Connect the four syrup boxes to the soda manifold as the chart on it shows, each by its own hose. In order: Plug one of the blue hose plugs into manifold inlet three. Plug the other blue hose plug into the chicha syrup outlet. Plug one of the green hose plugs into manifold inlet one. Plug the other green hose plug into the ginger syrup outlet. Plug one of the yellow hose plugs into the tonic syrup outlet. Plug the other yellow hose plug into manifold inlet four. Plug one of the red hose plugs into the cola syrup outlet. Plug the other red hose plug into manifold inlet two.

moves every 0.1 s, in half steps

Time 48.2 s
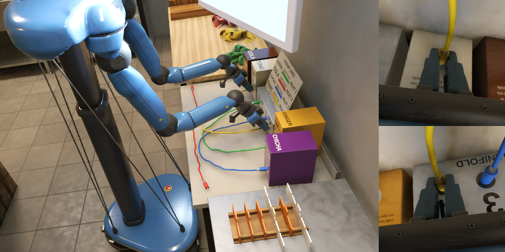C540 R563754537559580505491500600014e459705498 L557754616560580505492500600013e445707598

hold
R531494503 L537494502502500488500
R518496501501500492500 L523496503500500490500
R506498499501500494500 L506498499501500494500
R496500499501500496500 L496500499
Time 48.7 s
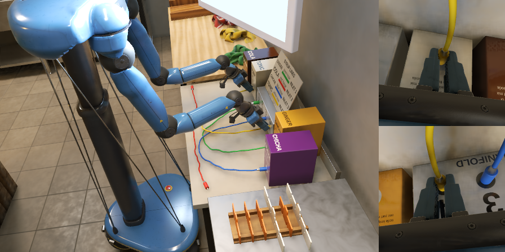C540 R563754537561579506490500600014e456706497 L557754616561579505492500600013e443708597

R495500497 L493500497
hold
hold
L498498498500500500500 B500500500
hold
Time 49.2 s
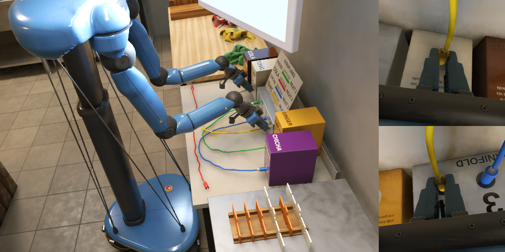C540 R563754537561579506491499600014e455707497 L557754616562578506491499600013e442708597

hold
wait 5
R495500497498500500514 L498498498500500500515
hold
hold
hold
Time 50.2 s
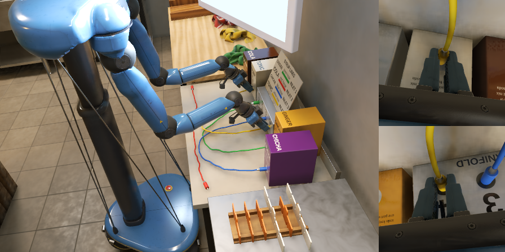C540 R563754536561579506490500600024e455707497 L557754616562578506491499600017e442708597

R498498498
hold
hold
R492492499 L492492501
R479480495 L476482502
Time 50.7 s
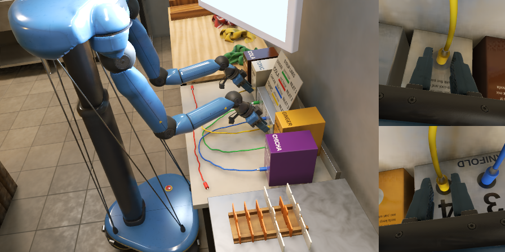C540 R562754536561579506491500600028e455707497 L556753616562578506491499600028e441708597

R456472481500514500500 L453474507500488500500
R435468460500532500500 L431468513500468500500
R418470444500544500500 L414470520500454500500
R411478435500550500500 L406478523500448500500
R408488429500554500500 L403488527500446500500
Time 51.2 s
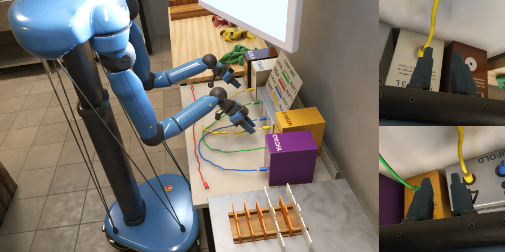C540 R546747527561579491515500599028e441710491 L539746620559578521467500594028e425710593

R407494425500554502500 L401494530500444500500
R407498423500554502500 L401498530500444500500
R405500424500554500500 L401500530500446502500
R405504424500554500500 L402504532500446502500
R407506423498552502500 L402506532500444500500
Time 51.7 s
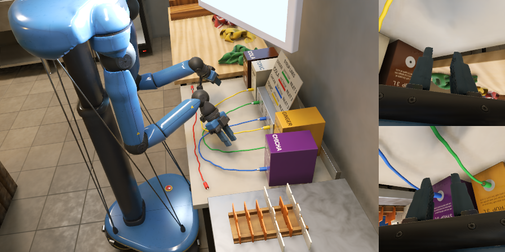C540 R518745505547579461565499576028e427710481 L510745629538578549421500562028e408709591

R411510423498552502500 L404510531500444500500
R413514423500554500500 L408514533500446502500
R418518426500554500500 L412518532500446502500
R424520429498552502500 L418520533500446500500
R437522437498546502500 L430522531500452500500
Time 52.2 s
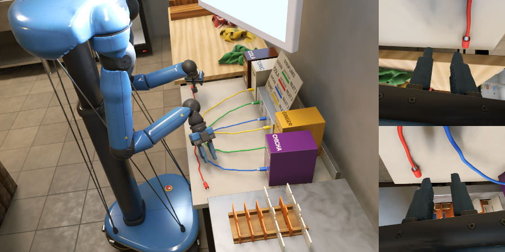C540 R495749484522579444593500537028e415708474 L485749637509578561401500515028e401708589

R454522451500538500500 L449524526500462502500
R472522466500526500500 L469522521500474502500
R488518478 L484518517500488500500
R496512486500504502500 L493512509500496500500
hold
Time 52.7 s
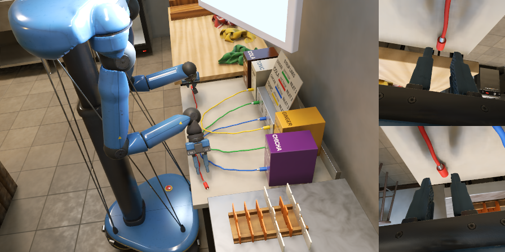C540 R488755475510580440599500517028e411707474 L477754643496578562400500494028e401708588

hold
R500500500498498500500 L500500502
R503504493498494498500 L502506510
R503508483500490498500 L501514518
R506520475500482500500 L502526526500498500500
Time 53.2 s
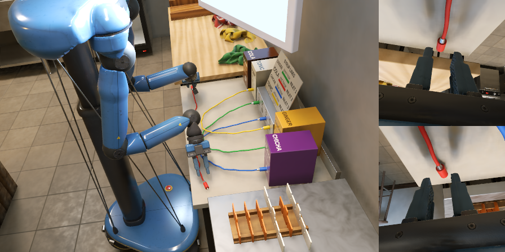C540 R489756473513579440598500521028e409706474 L477756645496578562400500494028e402708587

R508532470500478500500 L501534532
R506536475500486500500 L500532528
R505530481 L499526520
R504520489 L500518512
R501512494 L501510506
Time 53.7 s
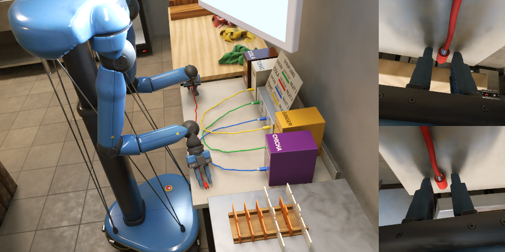C540 R490763467518579442595500530028e405705476 L477763651495578562400500493028e406709586

L498504502
R500502498
R500500500
R500500500500500500472 L500502502500500500472
hold
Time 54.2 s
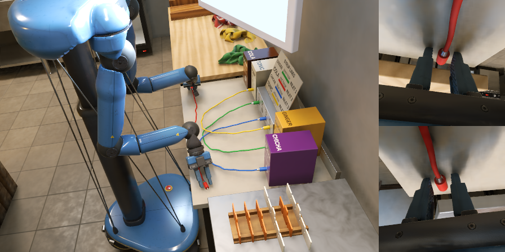C540 R490764467518579442595500530028e405705476 L477764651496578562400500493028e406708586

hold
hold
hold
hold
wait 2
R511492504 L510494500
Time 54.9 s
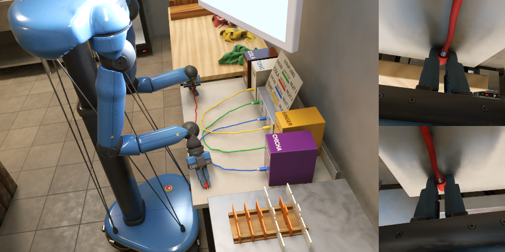C540 R490764467518579442595500530014e404705476 L477764651495578562400500493014e406709586

R526484508500498500500 L524484498
R547470517500490500500 L548470497500508500500
R565458526500482500500 L568458497500520500500
R581452540500472500500 L583452499500534500500
R589452553500462500500 L589454498500544500500
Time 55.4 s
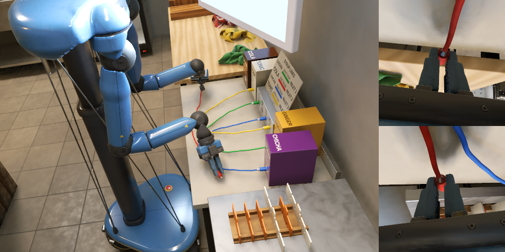C540 R507754475528579446589500546013e414708479 L494754651507578562401500512014e413710590

R587458563500456498500 L589458500500550500500
R582466568500456498500 L585464503500552500500
R574472571500456500500 L578472504500552498500
R568478574500456500500 L571478503500552498500
R565482579500454500500 L565482504500552500500
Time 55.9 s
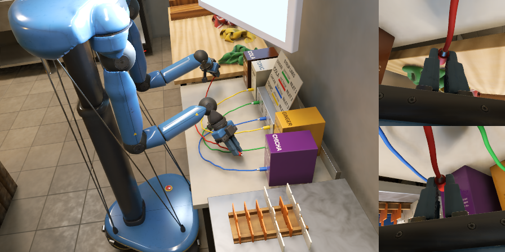C540 R528746494548579461562501578014e427710483 L516746652535578551418500557013e420710592

R562486583502454500500 L563486504500554500500
R557490590502456500500 L561490505500554500500
R553494595500456500500 L557494505500552500500
R548498602500456500500 L553496504500552500500
R545500608502456500500 L549500504500550500500
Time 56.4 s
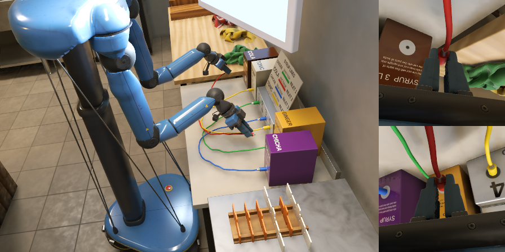C540 R542745517558579482528501596014e439710489 L530744653554578531451500587013e429710596

R540504613502458500500 L545504503500548500500
R534508616502462500500 L541508502500544500500
R526510615500466500500 L533510503500540500500
R519512610500472500500 L527512502500532500500
R513512593502482500500 L518512501500522500500
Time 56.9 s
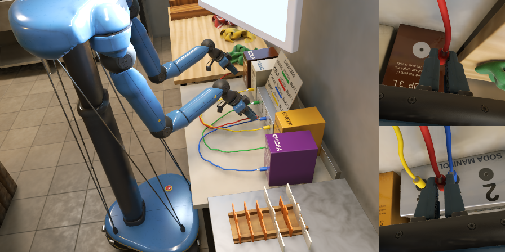C540 R551747548561579502495501600014e451707499 L541747653562578508488500599013e439708604

R506512574502490502500 L512510500500512500500
R502508550 L506506499
R500504528 L504504499
R500502512
hold
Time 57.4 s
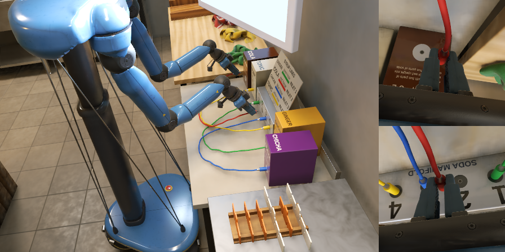C540 R552749561560579506490500600014e456705505 L543749654562578504493500600013e441708606

hold
hold
R504508512 L501508484500498500500
R508516527 L505516469500496500500
R513520532500502500500 L507518467
R515518530 L505518469500496500500
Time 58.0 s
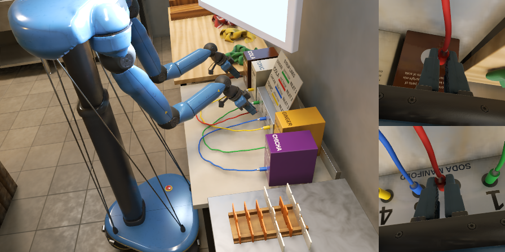C540 R554752566561579505491500600014e459703509 L544752648562578506491500600013e440708603

R514512522 L509512478
R512506514 L512506486
R511502506 L511502494
R510500502 L510500500
R510500500 L512498502
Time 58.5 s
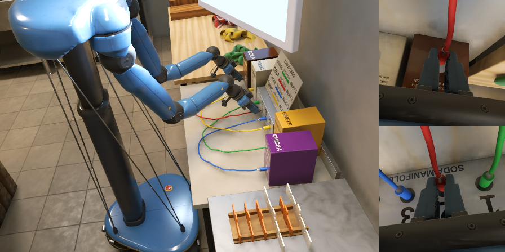C540 R557754569561579505491500600014e463701513 L546754645562578507490500599014e441708603

R512498500 L512498500
R512498500500500498500 L512500500
R512498500 L516498501500500498500
R514498500 L523498503
R518498501 L527496504
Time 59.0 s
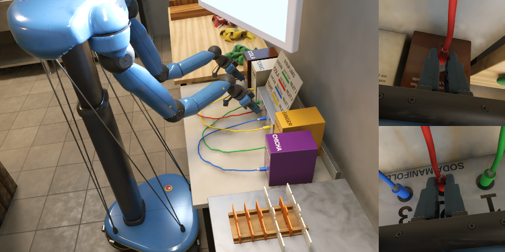C540 R559754569560580505491500600014e464700514 L549754646561579506489500599014e443707604

R523496503 L531496505501500496500
R525496502501500496500 L537498506
R529494504 L541496506
R533494503501500494500 L543496505
R535492503 L543494505
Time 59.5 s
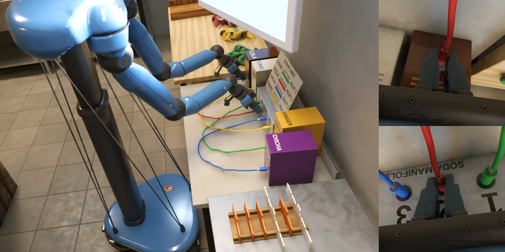C540 R560754569560580505491500600014e466699515 L551754646560579506489500599014e447706605

R535492503 L543492503501500492500
R539490502 L541490504
R543488503502500490500 L543490503503500491500
hold
L539490502
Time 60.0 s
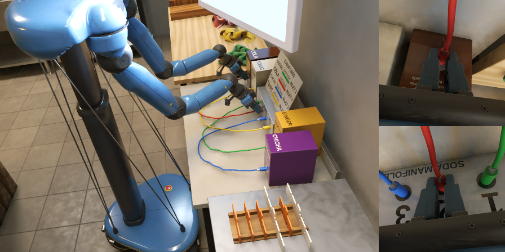C540 R561754570559581505491501600014e467698515 L554754647560580507489500599014e449705606

R543488505
hold
R541490504 L537490502
R531492503502500490500 L526492500
R518494501503500491500 L514496498501502492500
R504496499501500494500 L501498496501502496500
R493498497501500496500 L493498495
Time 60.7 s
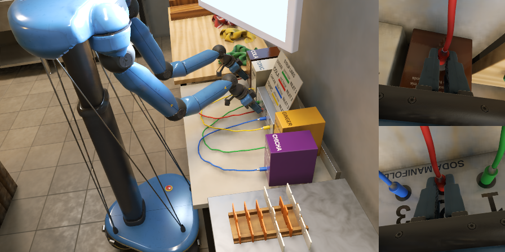C540 R561754570560580505492500600014e466699514 L554754647561579507490500599014e448706605

R493498497 L493498493
hold
L495498493498502500500
hold
R498498498 L498496498500500500500 B500500500
